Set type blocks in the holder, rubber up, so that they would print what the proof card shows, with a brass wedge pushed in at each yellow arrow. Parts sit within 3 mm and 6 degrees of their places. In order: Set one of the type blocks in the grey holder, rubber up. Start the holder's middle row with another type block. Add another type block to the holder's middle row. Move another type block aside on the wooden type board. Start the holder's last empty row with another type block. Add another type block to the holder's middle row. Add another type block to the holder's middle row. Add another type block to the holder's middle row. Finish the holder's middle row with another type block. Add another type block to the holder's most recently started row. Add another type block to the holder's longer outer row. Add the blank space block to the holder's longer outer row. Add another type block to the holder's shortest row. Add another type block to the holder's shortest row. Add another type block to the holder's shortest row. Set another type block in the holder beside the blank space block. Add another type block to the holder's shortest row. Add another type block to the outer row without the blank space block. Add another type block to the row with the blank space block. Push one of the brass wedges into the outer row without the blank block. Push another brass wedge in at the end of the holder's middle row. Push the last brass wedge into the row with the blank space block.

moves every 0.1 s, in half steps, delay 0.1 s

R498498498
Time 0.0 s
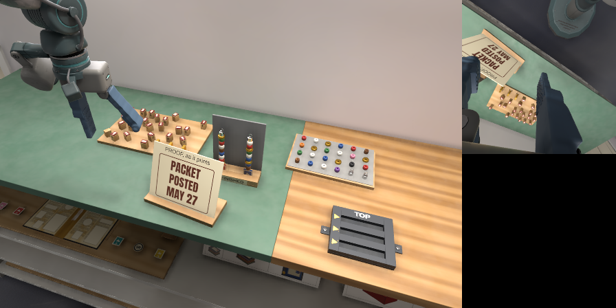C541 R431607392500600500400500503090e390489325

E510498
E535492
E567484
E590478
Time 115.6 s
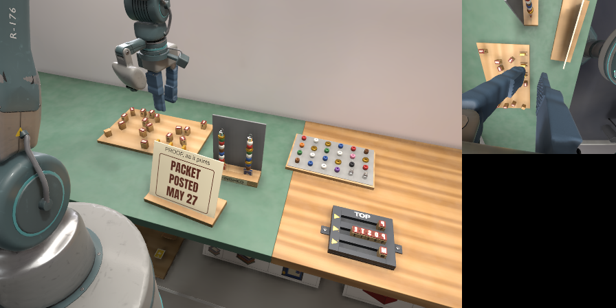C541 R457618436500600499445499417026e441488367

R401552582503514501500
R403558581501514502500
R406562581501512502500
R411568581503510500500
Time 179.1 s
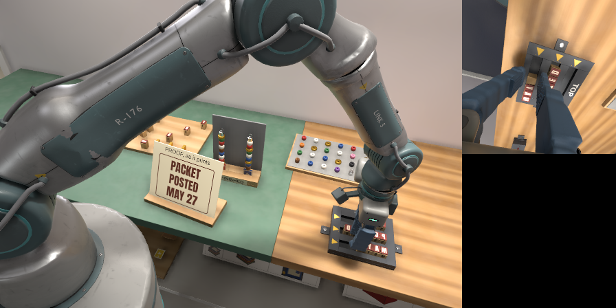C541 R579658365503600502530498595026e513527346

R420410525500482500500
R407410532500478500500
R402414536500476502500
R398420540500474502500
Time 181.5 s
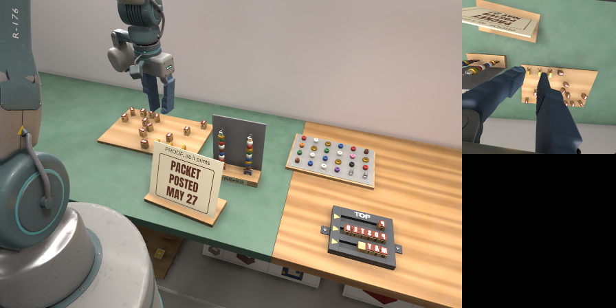C541 R453622439501600500412501548026e440490370

R427588569501474502500
R437596564501478502500
R445598556503482501500
R458592543503486501500
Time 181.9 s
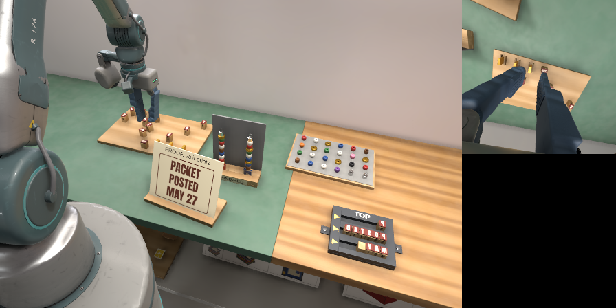C541 R439641453501600499405501532026e434502389

R471576528503490501500
R486554515502494501500
R495534505
R498516501
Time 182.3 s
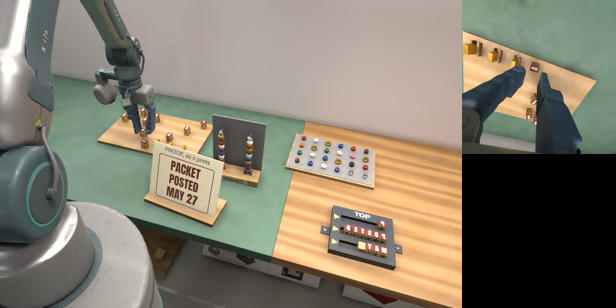C541 R434655459500600500403501526026e432514401

hold
hold
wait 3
R502498499
hold
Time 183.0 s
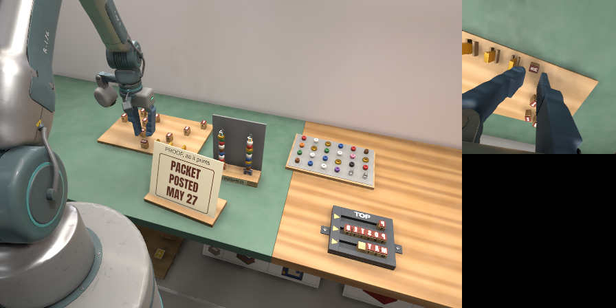C541 R434656459500600500403500526026e432516402

R501498498
hold
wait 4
R501506498
R502514499
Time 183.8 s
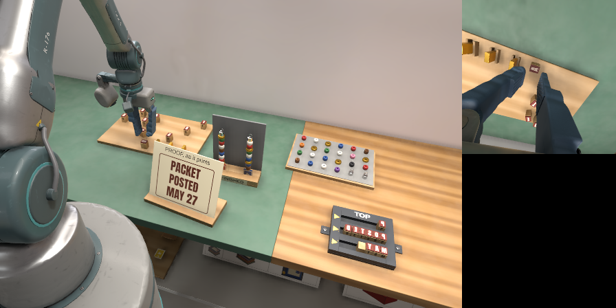C541 R434657459500600500403500526026e432516402

R502524499
R502528499
R501530496
R501526496
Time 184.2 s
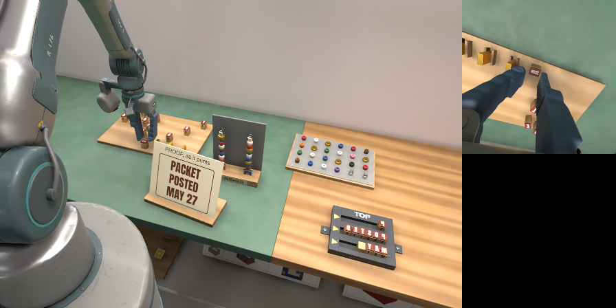C541 R435662459500600500403500526026e432519404

R501518498
R501512498
hold
R499500498
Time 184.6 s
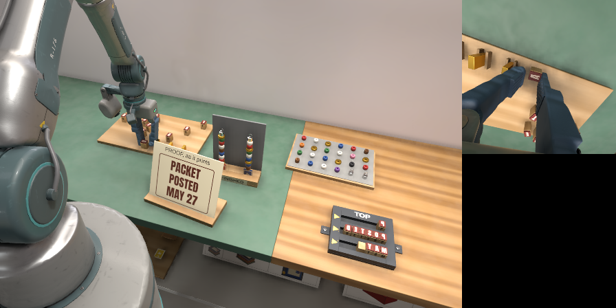C541 R435666459500600500403500526026e432522407

hold
hold
R499496498500500500490
hold
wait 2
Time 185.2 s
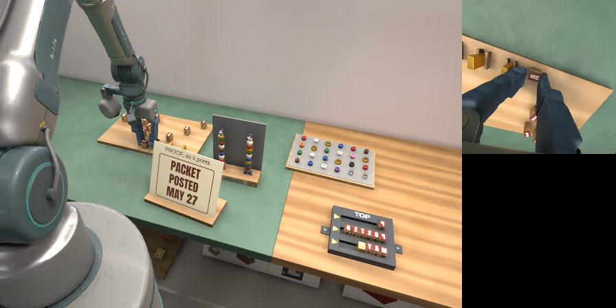C541 R435666459500600500403500526024e432522407

hold
hold
R499480498
R501458498
R502440499
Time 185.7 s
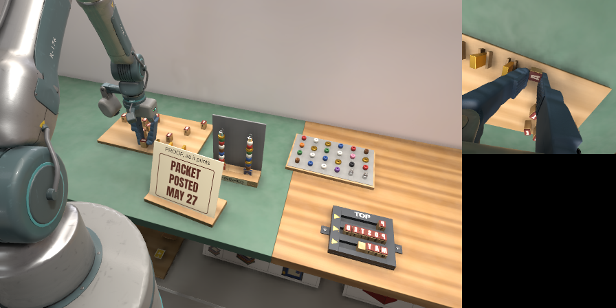C541 R435664459500600500403500526019e432521406

R508438500
R533442508
R562448515
R594452519
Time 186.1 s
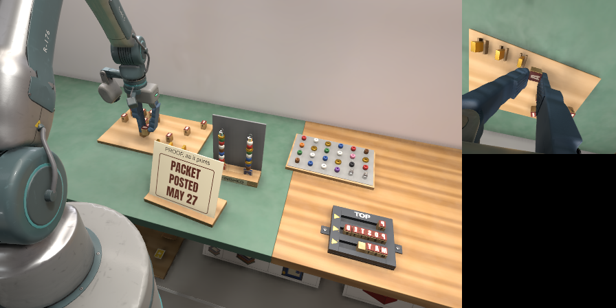C541 R438653460500600500403500526019e434514401

R616456517
R629460511500500500500
R632464506
R632466500
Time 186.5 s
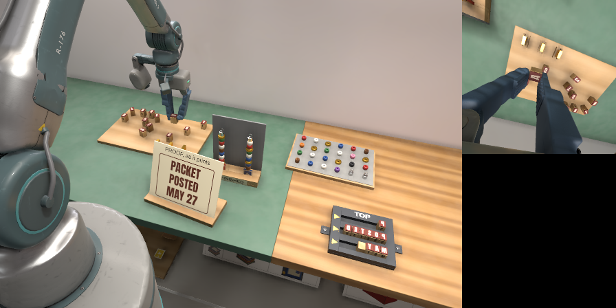C541 R460644464499600500403499526019e446512397

R633468494499496498500
R631470486500488500500
R631472479502480500500
R629474471502474500500
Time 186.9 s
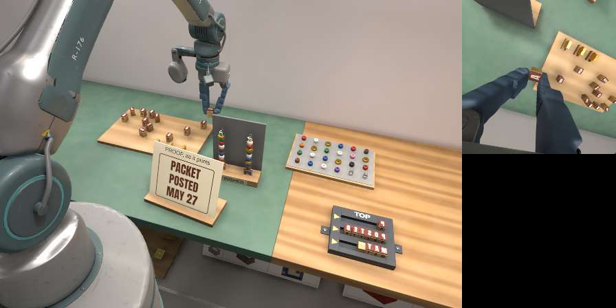C541 R492637462498600500402498520019e460514394

R628474465500468502500
R626478458500464502500
R623482450500460502500
R620486440500458502500
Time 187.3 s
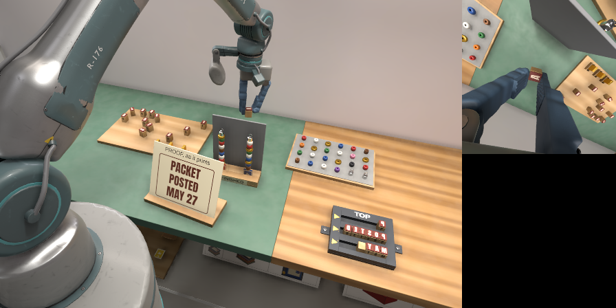C541 R519633455496600500400496497019e474517389

R617488435500454502500
R615492427500452502500
R610496422500452502500
R605502416497450503500
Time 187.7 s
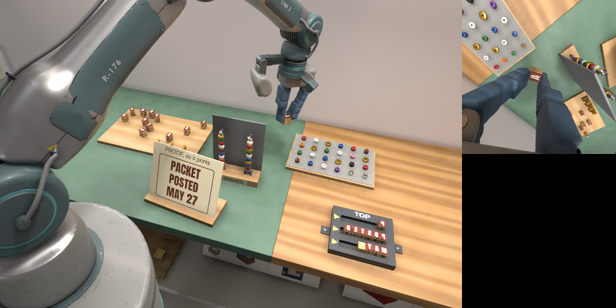C541 R544631441494600499407494464019e487521383

R600506408497450503500
R593512403497450501500
R589518399497452501500
R584524395497454500500
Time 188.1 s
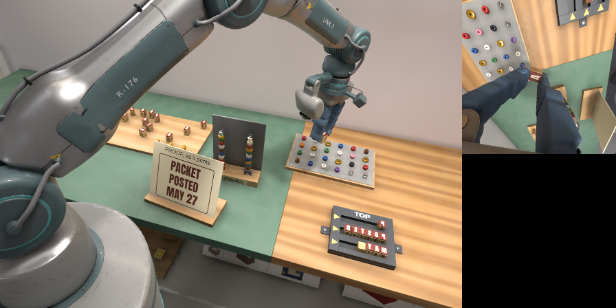C541 R565634421493600494426491433019e499528375

R577530391496456501500
R571536389496458501500
R565544388497462500500
R556554390497466499500
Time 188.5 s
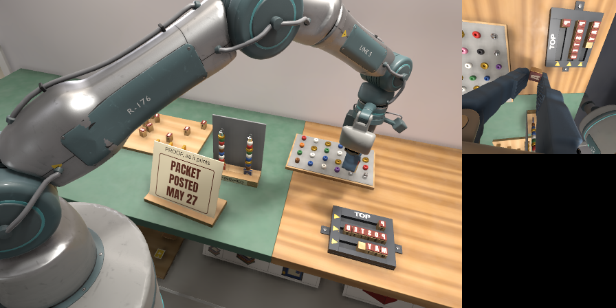C541 R580640402493599490447488416019e509534366

R547558396497472499500
R532560417497480499500
R520556442499486498500
R508544469499492498500
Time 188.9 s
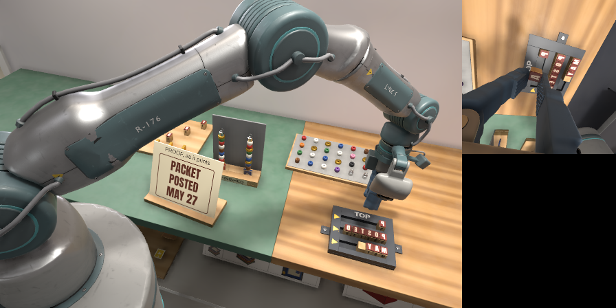C541 R591654379494599487467486407019e517542358

R500530487
R497514497
R497502499500500500500
hold
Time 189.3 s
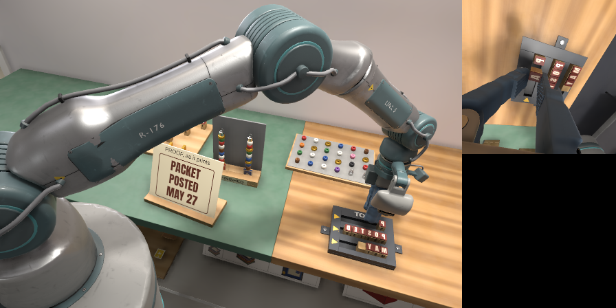C541 R592660377496599487469486406019e519545357

hold
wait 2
R496496499
hold
hold
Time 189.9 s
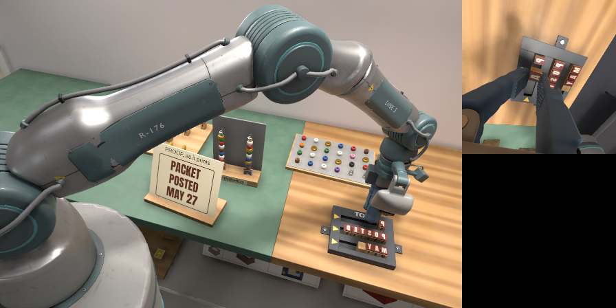C541 R591660377495599487469486406019e519546357

R497496497
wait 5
R498504494496500499500
R499512492491500499500
R498518494
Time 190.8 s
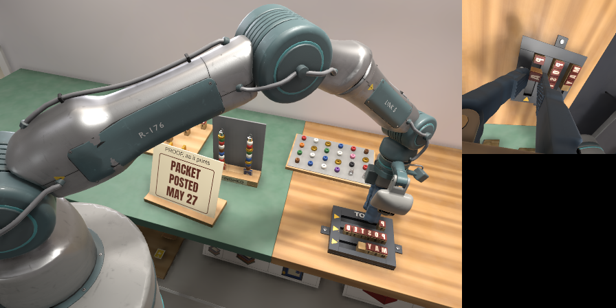C541 R591660377495599486469485406019e519546357

R497516497
R497510497
R497506499
R498504501
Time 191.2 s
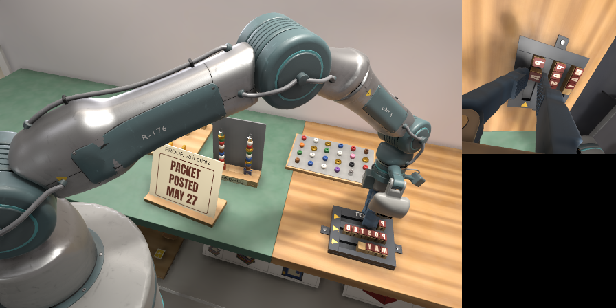C541 R591663376496598483469482407019e519549358

R498502501
R499504498508498498500
R499504496515500495500
R501502496517500495500
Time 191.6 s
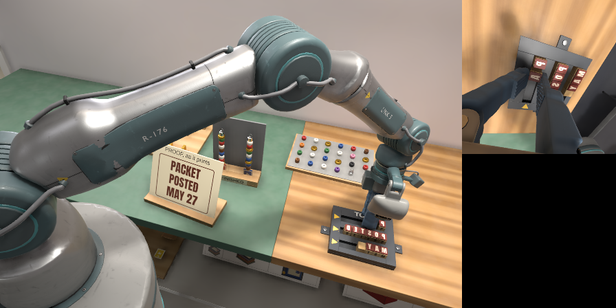C541 R592665376496599484469484406019e519549357

R501500496515500495500
R503500495511500496500
R503500495
hold
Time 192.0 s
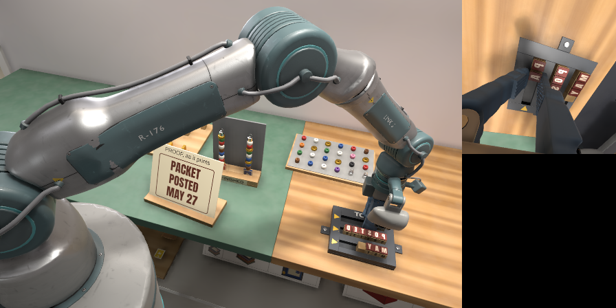C541 R592666376500600495469495405019e520545354

hold
hold
R497496499500500500510
R497496499500500500507
hold
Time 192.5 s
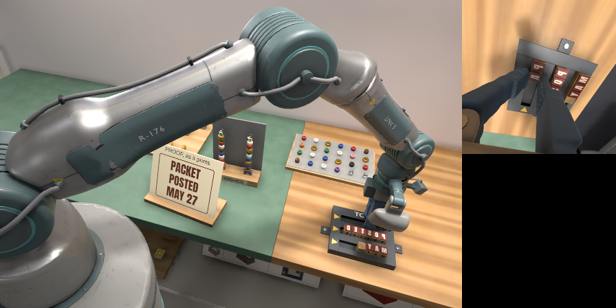C541 R593666376500600496469496405019e520545353

hold
hold
R497498497
R496498495
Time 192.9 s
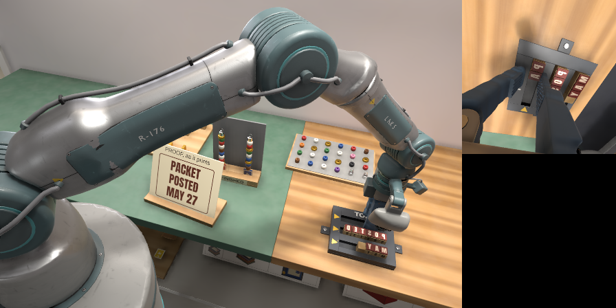C541 R593666376500600496469496405026e520545353

hold
hold
hold
R497478497
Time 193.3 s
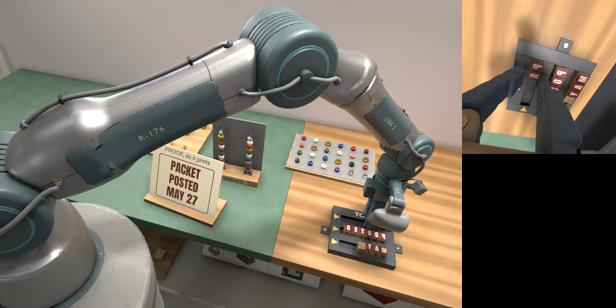C541 R592666376500600496469496405026e520545353

R497458499
R496442514
R488442535
R479436566
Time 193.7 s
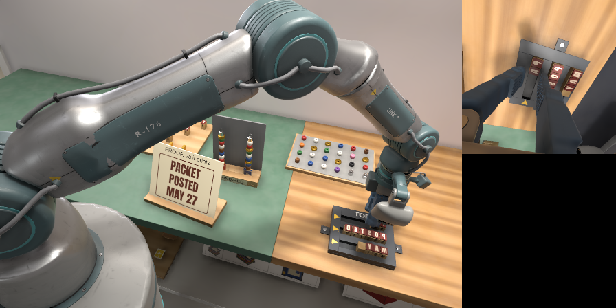C541 R592660376500600496469496405026e518541353

R468434590
R460434605502498499500
R452440612
R446446614
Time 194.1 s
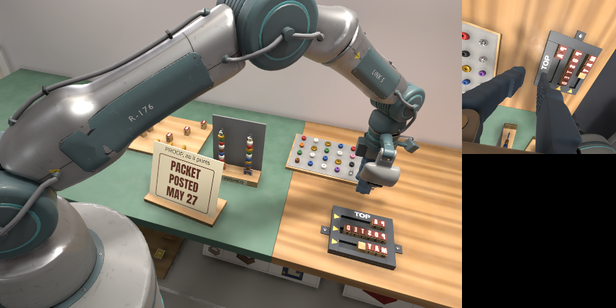C541 R587647394500600496469496405026e512534361

R439452613
R434458611
R429462608503498501500
R422466606
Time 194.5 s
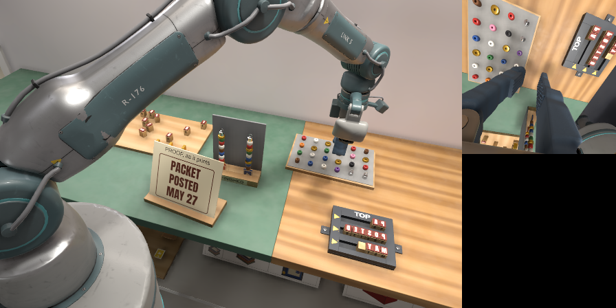C541 R575637418501600496470497405026e503531372

R417470603
R409476601
R406480596502498501500
R400484591
